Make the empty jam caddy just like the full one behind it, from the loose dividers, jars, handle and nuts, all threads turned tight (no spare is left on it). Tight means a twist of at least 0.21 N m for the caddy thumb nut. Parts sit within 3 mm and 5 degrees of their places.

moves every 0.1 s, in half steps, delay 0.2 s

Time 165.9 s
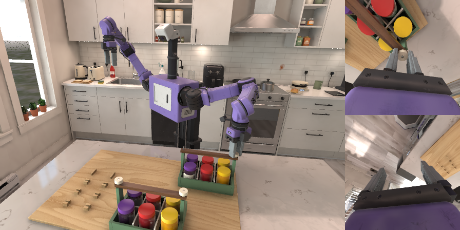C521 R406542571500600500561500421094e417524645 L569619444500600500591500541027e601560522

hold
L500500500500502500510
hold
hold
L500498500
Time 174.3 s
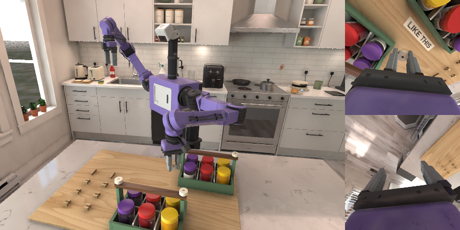C521 R406542571500600500561500421094e418524645 L503627434500600499408500461026e575581476

L510446541502454499500e513486511
L510448541502454499500e516494512
L510450541502454499500
L510458541501454502500
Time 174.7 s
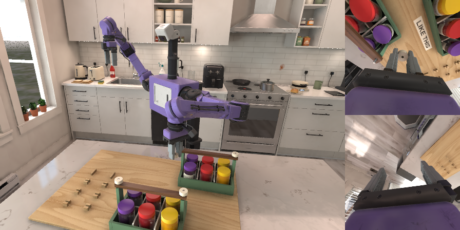C521 R406542571500600500561500421094e417524645 L504617441500600499423500436026e578578478

L510468541501454502500
L511482540500454500500
L510494541502454499500
L511504540502454499500
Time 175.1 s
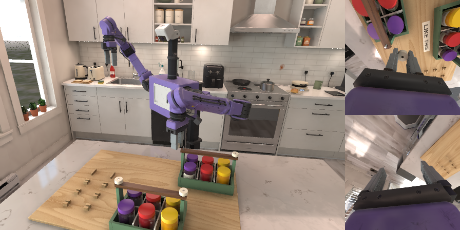C521 R406542571500600500561500421094e417524645 L506610449500600499444499417026e581577481

L510510538502456499500
L509512532500464500500
L505512525500472500500
L503508517500480500500
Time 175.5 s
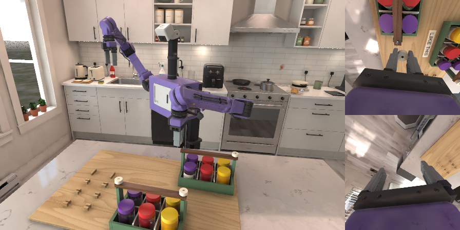C521 R406542571500600500561500421094e417524645 L508612455500600500469500405026e584577484

L502504511
L500502504500494500500
hold
hold
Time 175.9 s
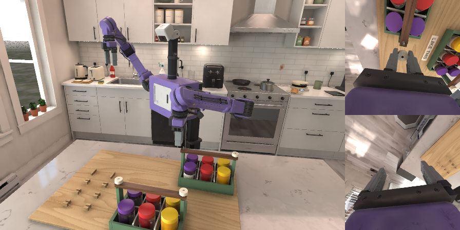C521 R406542571500600500561500421094e417524645 L508613458500600500478500403026e585577485

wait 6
L500502500
hold
hold
hold
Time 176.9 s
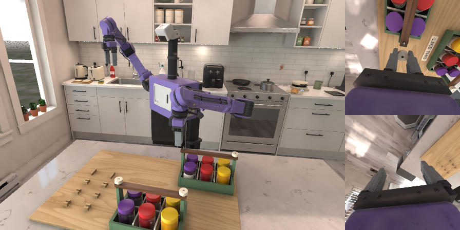C521 R406542571500600500561500421094e417524645 L508613458500600499478500402026e585578485

L515502498
L528504496503500501500
L534508494
L527510494
L514516496
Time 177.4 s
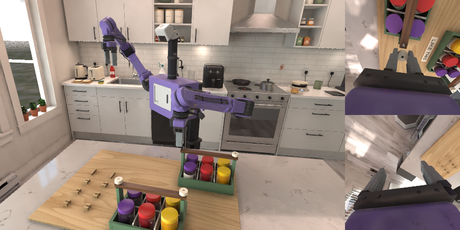C521 R406542571500600500561500421094e417524645 L511614457500600500478500402026e588577488

L504518500
L500514500
hold
hold
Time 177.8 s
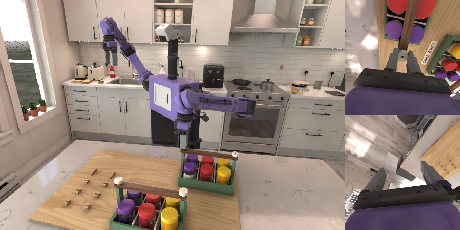C521 R406542571500600500561500421094e417524645 L514616457500600501478501402026e589577490

hold
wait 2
L500504500
L500508500500508500500
L500508500500544500500e502490503
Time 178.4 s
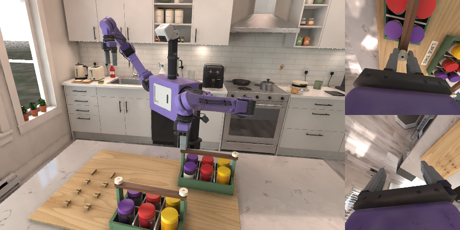C521 R406542571500600500561500421094e417524645 L514617456500600501478501402026e589577490

L500504500500586500500e502488503
L501502502500614500500
L501500502500624500500
L501500502500626500500e503484505
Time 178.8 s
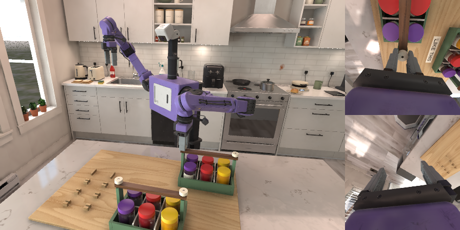C521 R406542571500600500561500421094e417524645 L514618456500600501448501415026e589576490

L501500502500626500500
L501500502500626500500
L501500502500626500500
L501500502500628500500e500486504
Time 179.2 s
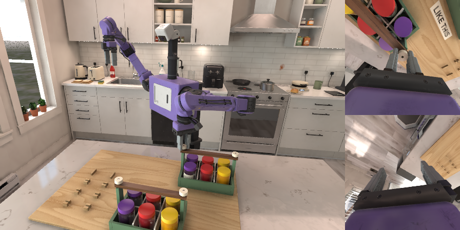C521 R406542571500600500561500421094e417524645 L514618456500600500403500476026e589573490

L501500502500628500500
L501500502501628502500
L501500502501626502500
L501500502501626502500e501484506
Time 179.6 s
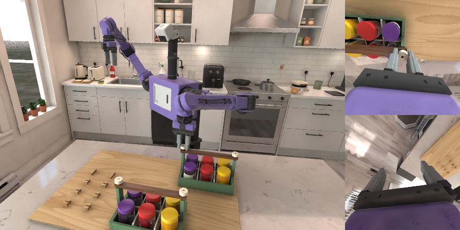C521 R406542571500600500561500421094e418524645 L513618456501600500414501552026e589571491

L503500501501626502500
L503500501503626501500
L503500501502626499500
L503500501502626499500e499488503
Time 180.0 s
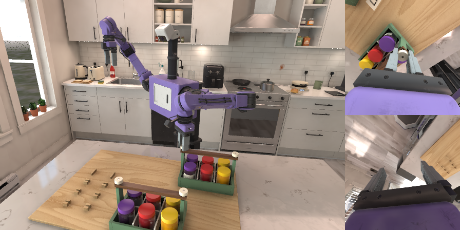C521 R406542571500600500561500421094e417524645 L513618456500600500476500597026e590569492

L503500501502626499500
L503500501502626499500e498482504
L503500501502628499500
L503500501502628499500
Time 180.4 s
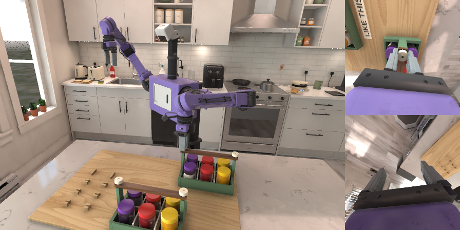C521 R406542571500600500561500421094e417524645 L513618456500600500551500586026e589567492

L503500501502626499500
L503500501502626499500
L503500501502620499500
L503500501502584499500
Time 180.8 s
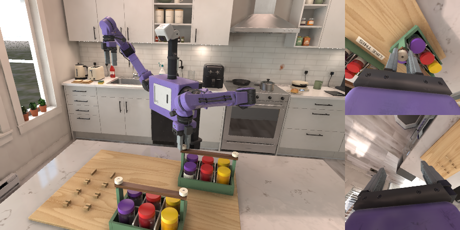C521 R406542571500600500561500421094e417524645 L513618457500600500597500524026e589566493

hold
hold
hold
hold
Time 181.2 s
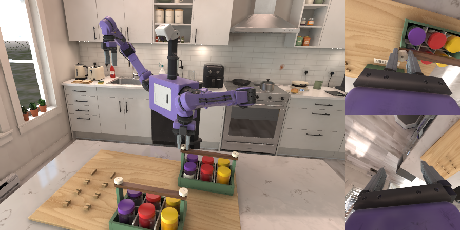C521 R406542571500600500561500421094e417524645 L514618457500600500598500478026e589565493

L500502500500486500510
L500502500500466500500
L500504500500428500500
L500502500500396500500
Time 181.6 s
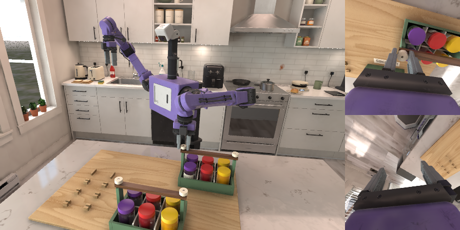C521 R406542571500600500561500421094e417524645 L514618457500600500599501486036e589566493

L500500500500374500500
L500500500502368499500e500510496
L501500502502366499500
L501500502500366500500
